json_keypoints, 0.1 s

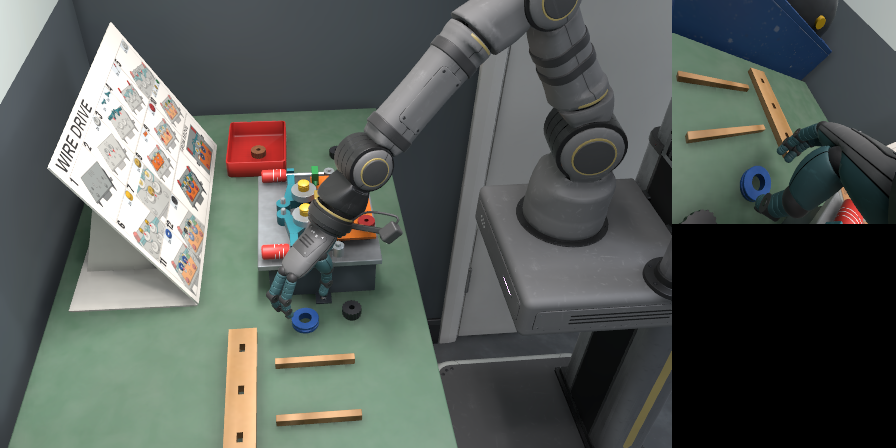R 498 175 873, 1 0 -100, 86 50 0, 49, tips 12 8 104, 20 70 105, 6 70 105. Base. Camera 507 832 1583, -6 -75 -66, -100 8 0
{"arm": {"points": [497.0, 175.8, 993.4, 467.7, 158.0, 873.3, 527.7, 192.9, 873.6], "thumb": [12.4, 8.2, 104.2], "index": [20.2, 70.3, 105.5], "middle": [5.9, 70.1, 105.0]}, "base": [0.0, 0.0, 0.000]}

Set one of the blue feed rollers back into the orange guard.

{"arm": {"points": [497.5, 174.9, 987.6, 468.0, 157.6, 867.4, 528.4, 192.6, 867.8], "thumb": [12.0, 8.0, 104.2], "index": [20.3, 70.7, 105.4], "middle": [5.9, 70.2, 105.0]}}
